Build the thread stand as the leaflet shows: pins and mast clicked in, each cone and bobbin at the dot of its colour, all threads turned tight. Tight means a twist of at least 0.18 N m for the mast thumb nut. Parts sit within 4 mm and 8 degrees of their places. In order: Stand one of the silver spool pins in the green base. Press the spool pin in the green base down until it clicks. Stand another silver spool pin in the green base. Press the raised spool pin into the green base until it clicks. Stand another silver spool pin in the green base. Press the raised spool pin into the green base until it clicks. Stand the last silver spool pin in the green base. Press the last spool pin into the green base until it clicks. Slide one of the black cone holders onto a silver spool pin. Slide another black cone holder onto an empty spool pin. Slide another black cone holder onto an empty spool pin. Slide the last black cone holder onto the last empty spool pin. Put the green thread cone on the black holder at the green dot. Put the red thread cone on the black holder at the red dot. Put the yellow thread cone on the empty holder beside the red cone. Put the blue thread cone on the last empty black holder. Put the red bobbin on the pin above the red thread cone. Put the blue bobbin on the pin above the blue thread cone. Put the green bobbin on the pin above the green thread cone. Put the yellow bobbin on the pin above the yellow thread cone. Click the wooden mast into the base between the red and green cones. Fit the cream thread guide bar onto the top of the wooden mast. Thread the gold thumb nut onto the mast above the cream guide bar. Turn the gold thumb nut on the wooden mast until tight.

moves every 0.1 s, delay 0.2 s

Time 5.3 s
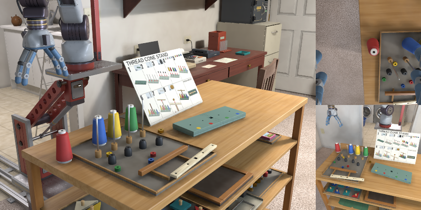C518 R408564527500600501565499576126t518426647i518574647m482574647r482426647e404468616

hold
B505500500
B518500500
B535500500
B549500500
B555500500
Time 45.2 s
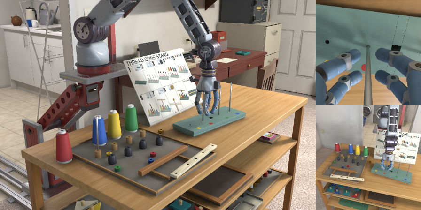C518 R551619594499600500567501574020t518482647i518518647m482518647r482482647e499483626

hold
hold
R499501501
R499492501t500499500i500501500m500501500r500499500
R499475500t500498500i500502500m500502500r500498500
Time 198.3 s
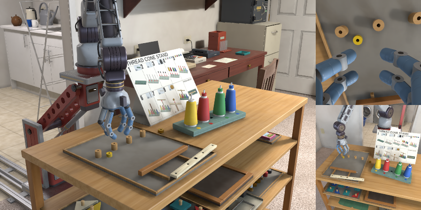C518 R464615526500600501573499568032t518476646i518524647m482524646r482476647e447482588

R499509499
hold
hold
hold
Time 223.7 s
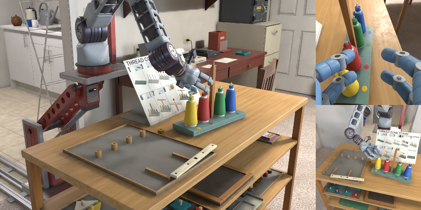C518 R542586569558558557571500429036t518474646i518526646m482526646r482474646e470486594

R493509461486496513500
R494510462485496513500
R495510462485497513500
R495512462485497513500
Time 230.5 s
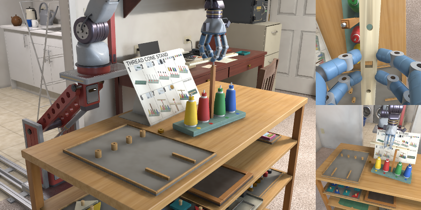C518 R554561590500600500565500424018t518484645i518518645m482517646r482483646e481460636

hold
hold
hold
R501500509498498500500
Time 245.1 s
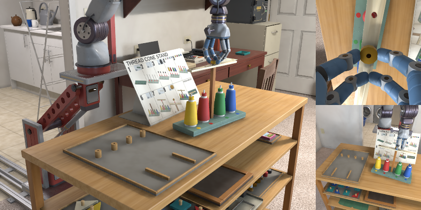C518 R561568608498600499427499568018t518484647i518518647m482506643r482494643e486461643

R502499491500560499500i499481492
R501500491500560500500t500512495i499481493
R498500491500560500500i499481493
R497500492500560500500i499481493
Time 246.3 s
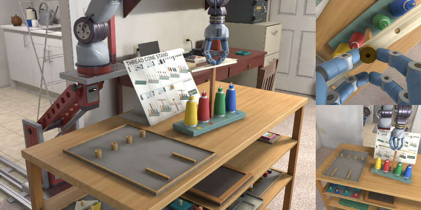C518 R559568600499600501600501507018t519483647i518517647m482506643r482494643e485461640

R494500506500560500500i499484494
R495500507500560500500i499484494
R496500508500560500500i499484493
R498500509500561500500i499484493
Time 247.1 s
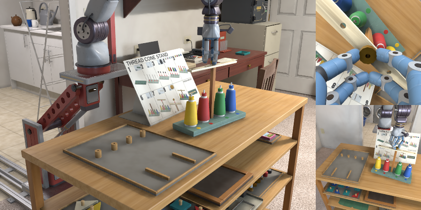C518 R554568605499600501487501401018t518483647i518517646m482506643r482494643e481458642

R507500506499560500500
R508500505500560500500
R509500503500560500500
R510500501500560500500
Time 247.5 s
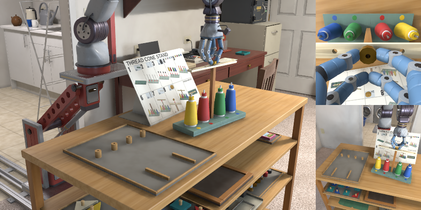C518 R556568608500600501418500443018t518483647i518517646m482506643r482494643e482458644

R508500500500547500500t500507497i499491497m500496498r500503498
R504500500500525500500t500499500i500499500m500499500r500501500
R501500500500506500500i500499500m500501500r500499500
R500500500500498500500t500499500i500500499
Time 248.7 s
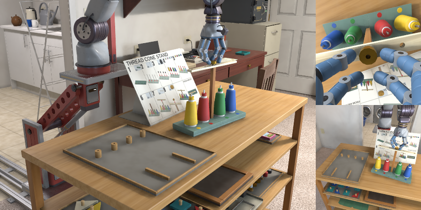C518 R556568608500600501412500452032t518476647i518524647m482515644r482485644e482458644

R498500492500440500500m500502500r500498500
R500500491500440500500
R502500490500440500500
R503500491500440500500
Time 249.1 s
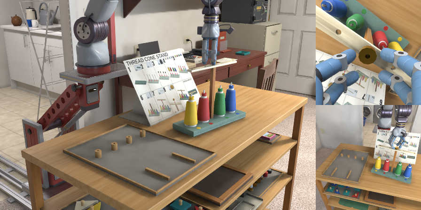C518 R554568605499600501487501401033t518475647i518524646m482523646r482477646e481458643

R505500493500440500500
R506500494500441500500
R508500495500441500500
R509500496500440500500
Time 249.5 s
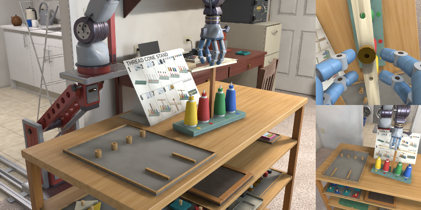C518 R555568601499600501564501423033t518475647i518524646m482523646r482477646e482459641

R510500499500440500500
R510500501500440500500
R509501503500440500500
R508500504500440500500
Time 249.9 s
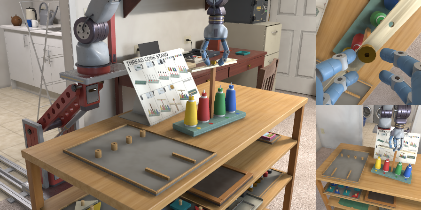C518 R558568600499600501600501495033t518475647i518524646m482523646r482477646e485461639

R507500506500440500500
R506500507500440500500
R504500508500440500500
R502500509500441500500
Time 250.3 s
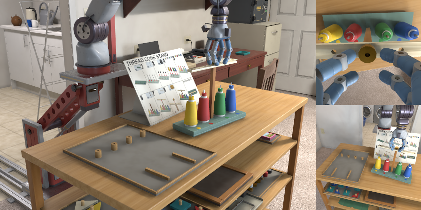C518 R562568601499600501571500571033t518475647i518524646m482523646r482477646e487463640

R500500509500441500500
R499500509500440500500
R497500508500440500500t500505499i500497500m500497500r500503500
R495500508500440500500t500506499i500493500m500496500r500504500
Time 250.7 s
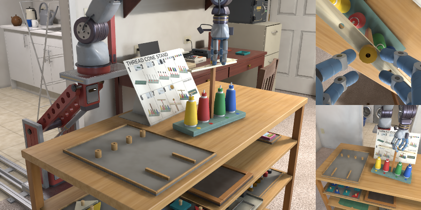C518 R563568605499600500496500600033t518475647i518524646m482523646r482477646e487462642

R495500506500452500500t500506500i500495500
R497500503500473500500t500504500i500495500m500496500r500504500
R499500501500491500500t500499500i500501500m500496500r500504500
R500500500500498500500m500496501r500504501
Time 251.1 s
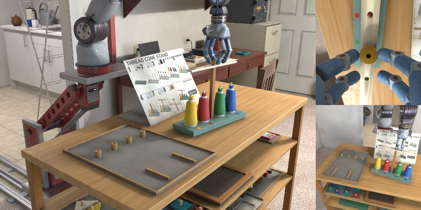C518 R561568608499600500426499568023t518481646i518520647m482520646r482480646e486461643

R500500500500499500500t500502499i500498499m500501500r500499500
R500500500500499500500t500511497i500485495m500489496r500511496
Rt500519493i500473489m500478489r500522489
Rt500523490i500467484m500472485r500528485
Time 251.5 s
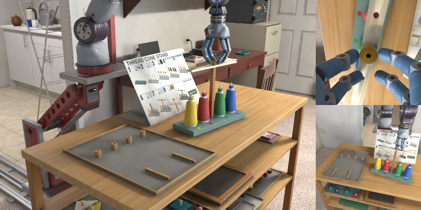C518 R561568608499600500421499561024t518480646i518521647m482517647r482483647e485461643

Rm500481490r500519490
Rt500523489i500467483m500482490r500518490
hold
hold
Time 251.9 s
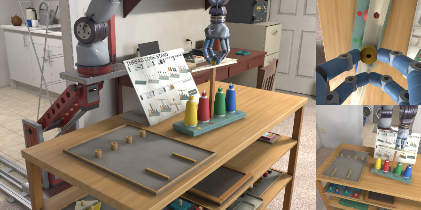C518 R561568608499600500420499560018t518484646i518518646m482505641r482495641e485460643

hold
R500499500
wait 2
R502499498500523500500
R505499495500547500500
R505499492500560500500
R503499491500560500500
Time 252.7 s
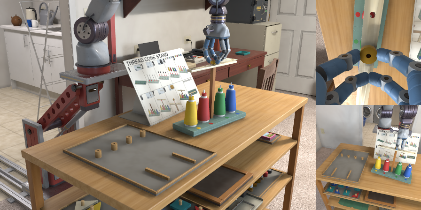C518 R562568608500600500433499575018t518484646i518518646m482505641r482495641e486461643

R501499491500560500500
R500499491500561500500
R498499491500561500500
R496499492500561500500
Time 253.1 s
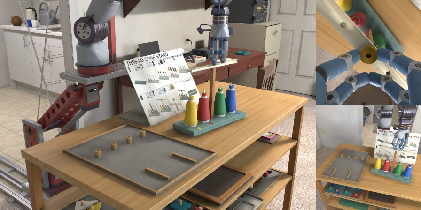C518 R563568604500600500511500599018t518484646i518518646m482505641r482495641e487462641

R495499493500560500500
R493499494500560500500
R492499496500561500500
R492499497500561500500
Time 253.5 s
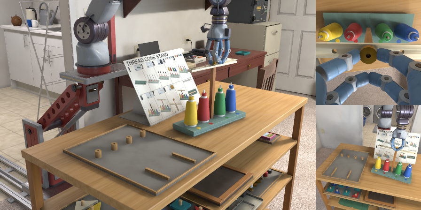C518 R561568601499600500581500559018t518483646i518518646m482505641r482495641e486462640

R491499499500561500500
R491499501500561500500
R492499503500561500500
R493499505500560500500
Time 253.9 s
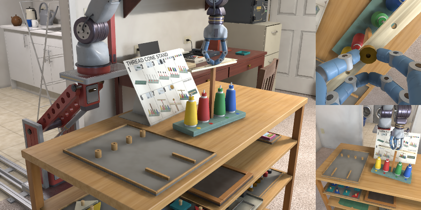C518 R557568600499600500598501478018t518483646i518518646m482505641r482495641e484461640

R494499506500560500500i500468484
R495499507500561500500
R497499508500561499500
R499499509500561499500
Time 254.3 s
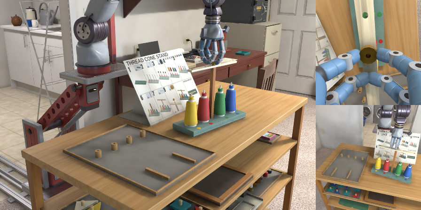C518 R554568602499600501549501413018t518483646i518517646m482505641r482495641e482459641

R501499509500561500500
R503499509500561500500
R504499508500561500500
R505499507500561500500
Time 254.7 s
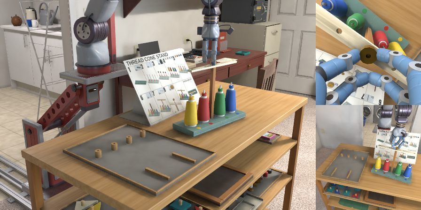C518 R554568606499600501468501405018t518483646i518517646m482505641r482495641e481458643

R507500505500561500500
R508500504499560500500
R509499502499560500500
R509499501500557500500t501518492i500475489m500486493r500514493
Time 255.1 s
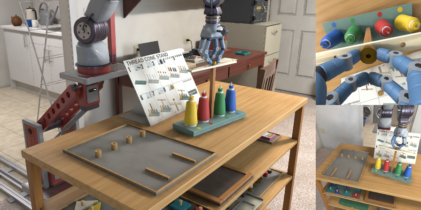C518 R556568609500600501408500461018t518483646i518518646m482505641r482495641e482458644

R506499500500537500500t500506498i500491497m500495498r500505498
Rt500499500i500499500m500501500r500499500
R499500500500500500500i500500499
R498500500500494500500t500500499
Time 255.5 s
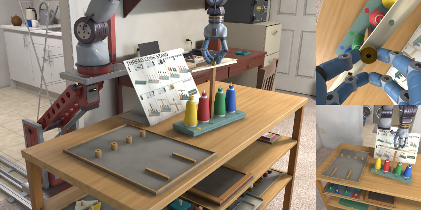C518 R559568609499600501403499523020t518483646i518519647m482506642r482494642e484459644

R496500500500475500500t500500499i500500499m500500499r500500499
R493500500500455500500t500498500i500503500m500502500r500498500
R491500498500443500500t500494500i500506500m500510502r500490502
R491500496500440500500m500512503r500488503
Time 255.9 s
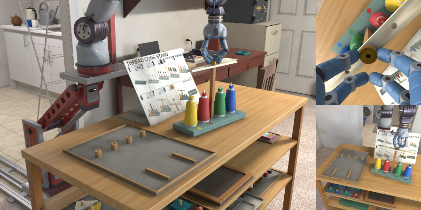C518 R558568609499600501400499501023t518481646i518520646m482507642r482493642e484459644

R493500494500440500500t500498500i500502500m500512503r500488503
R494500494500440500500m500508503r500492503
R495500493500440500500m500505502r500495502
R496500492500440500500r500497501
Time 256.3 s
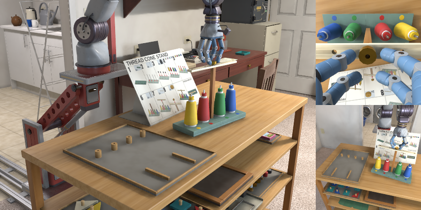C518 R555568608499600501424500435033t518476646i518525646m482518644r482482644e482458644

R499500490500440500500
R501500490500440500500m500501500
R503500491500441500500
R504500492500441500500
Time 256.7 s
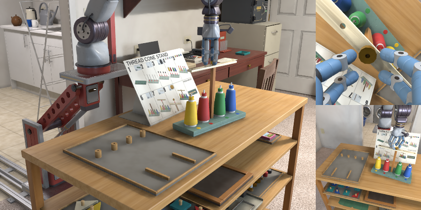C518 R554568605499600501497501400032t518477646i518524646m482523646r482477646e481458642

R506500493500440500500
R507500494500440501500
R508500496500440501500
R509500498500440500500
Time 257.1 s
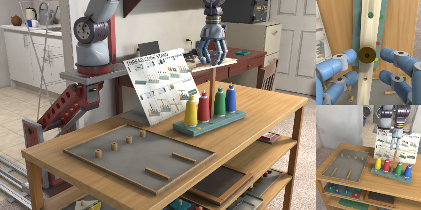C518 R555568601499600501578501438032t518477646i518524646m482524646r482476646e482459640

R509500500500440500500
R509500502500440500500
R509501504500440500500
R508500505500440500500
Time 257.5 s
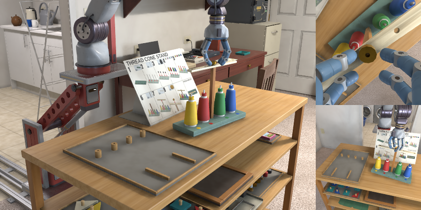C518 R559568600499600500599501516032t518477646i518524646m482524646r482476646e485461640

R506500506500440500500
R505500507500441500500
R503500509500441500500
R502500510500440500500
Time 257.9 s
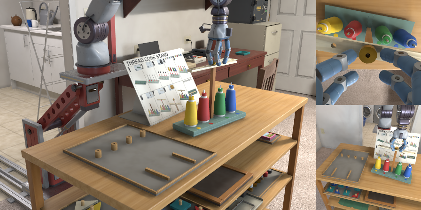C518 R562568602499600500554500584032t518477646i518524646m482524646r482476646e487463640

R499499509500440500500
R498500509500440500500t500501500i500499500m500499500r500501500
R496500508500440500500t500504500i500496500m500496500r500504500
R495500507500444500500i500492500
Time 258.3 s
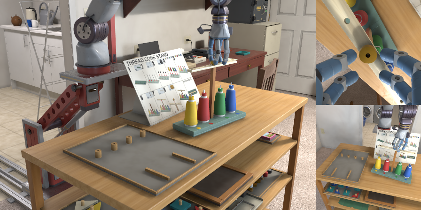C518 R562568606500600500475500597031t518477646i518524646m482524646r482476646e487462642

R496500504500463500500t501504500i500496500m500496500r500504500
R498500502500483500500t501504500i500496500m500496500r500504500
R500500500500495500500t500504500i500501500m500496500r500504500
R500500500t500499500m500496500r500504500
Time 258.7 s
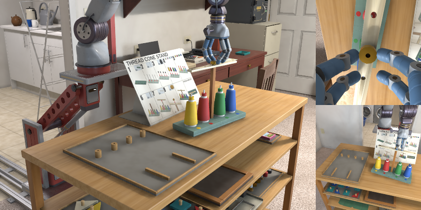C518 R561568608500600500422500563022t518481646i518519646m482519646r482481646e485460643

R500500500500499500500t500507497i500488496m500490496r500510496
Rt500516493i500476490m500480490r500520490
Rt500522490i500468484m500473485r500527485
Rm500481490r500519490
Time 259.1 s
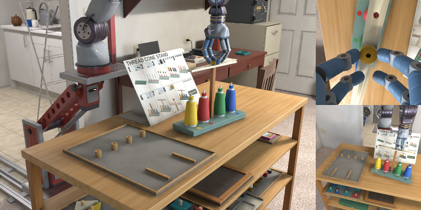C518 R561568608500600500420500560019t519483646i518518646m482511644r482489644e485460643

Rt500522490i500469484m500482491r500518491
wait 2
R502500497500523500500
R505500495500546500500
R505500492500559500500
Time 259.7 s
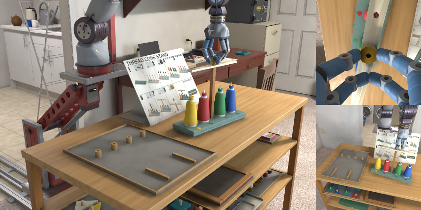C518 R561568608500600500420500561017t519484646i518517646m482505642r482495642e485460643

R504500491500560500500
R502500491500561500500
R500500491500561500500
R498500491500561500500
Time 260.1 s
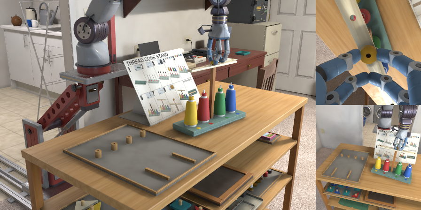C518 R563568605500600500479500598017t519484646i518517646m482505642r482495642e487462642

R496500492500561500500
R494500493500561500500
R493499494500560500500
R492500496500560500500
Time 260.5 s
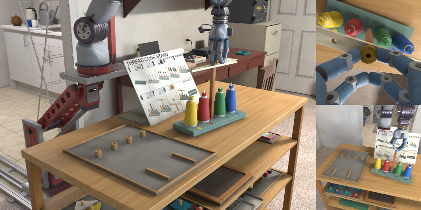C518 R562568602499600500559500580017t519484646i518517646m482505642r482495642e487463640

R492500497500561500500
R491500499500561500500
R491500501500561500500
R492500503500561500500
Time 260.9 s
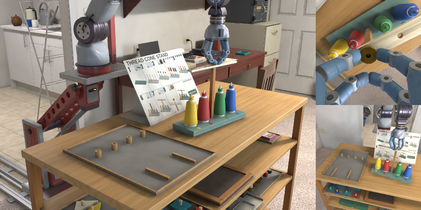C518 R559568600499600500600501510017t519484646i518517646m482505642r482495642e485462640

R493500505500561500500
R494500506500560500500
R495500507500560500500
R497500508500561500500
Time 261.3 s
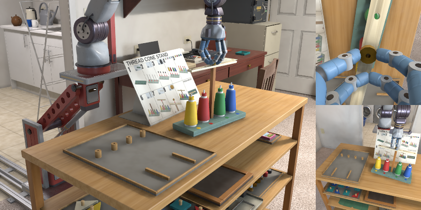C518 R555568601499600501573502432017t519484646i518517646m482505642r482495642e483460640

R499500509500561500500
R501500509499561500500
R502500509499561500500
R504500508500561500500
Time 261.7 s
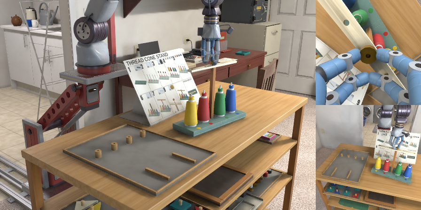C518 R554568604499600501509501400017t519484646i518517646m482505642r482495642e481458642

R506500507500561500500
R507500505500560500500
R508500504499560500500
R509500502500561500500
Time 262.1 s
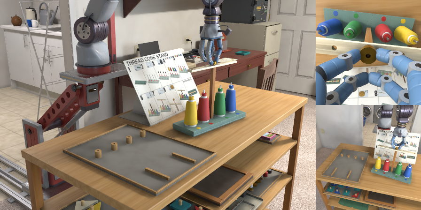C518 R555568608499600501432501427017t519484646i518517646m482505642r482495642e482458644

R509500501500557500500t500517493i500476490m500486493r500514493
R506500500500537500500t500506498i500491497m500495498r500505498
R502500500t500499500i500499500m500501500r500499500
R500500500500500500500i500500499
